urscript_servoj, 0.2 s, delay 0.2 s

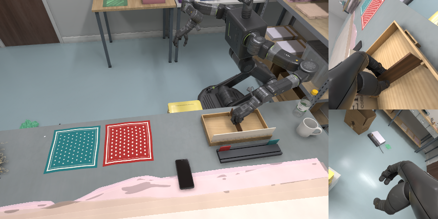R joints 104 26 -79 114 62 -98 83, 487 -35 198, 0 0 -100, 100 0 0, 40, tips 15 19 124, 24 74 125, 6 75 125, -10 40 66, -21 39 59. L joints 97 121 -99 110 85 -39 -14, 304 612 62, 4 20 -98, -100 2 -4, 0, tips 15 -39 125, 24 -53 126, 6 -54 125, -10 -43 56, -22 -42 51. Torso joints 184. Base. Camera 895 1246 1081, -14 -62 -77, -98 21 1
servoj([1.8165, 0.4514, -1.3719, 1.9831, 1.0870, -1.7092, 1.4477]) # right
rq_move(148) # right
set_thumb([0.015, 0.019, 0.124]) # right
set_index([0.024, 0.074, 0.125]) # right
set_middle([0.006, 0.075, 0.125]) # right
set_ring([-0.010, 0.040, 0.066]) # right
set_little([-0.021, 0.039, 0.059]) # right
servoj([1.6977, 2.1155, -1.7241, 1.9251, 1.4820, -0.6848, -0.2449]) # left
rq_move(255) # left
set_thumb([0.015, -0.039, 0.125]) # left
set_index([0.024, -0.053, 0.126]) # left
set_middle([0.006, -0.054, 0.125]) # left
set_ring([-0.010, -0.043, 0.056]) # left
set_little([-0.022, -0.042, 0.051]) # left
set_torso([0.184])
set_base([0.000, 0.000, 0.0000])

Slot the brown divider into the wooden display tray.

rq_move(147) # right
set_ring([-0.010, 0.041, 0.066]) # right
servoj([1.6872, 2.0982, -1.8020, 1.9086, 1.4511, -0.6003, -0.2327]) # left
set_thumb([0.018, -0.055, 0.119]) # left
set_index([0.022, -0.044, 0.123]) # left
set_middle([0.006, -0.048, 0.122]) # left
set_ring([-0.010, -0.044, 0.055]) # left
set_little([-0.021, -0.042, 0.051]) # left
set_base([0.000, 0.000, -0.0006])
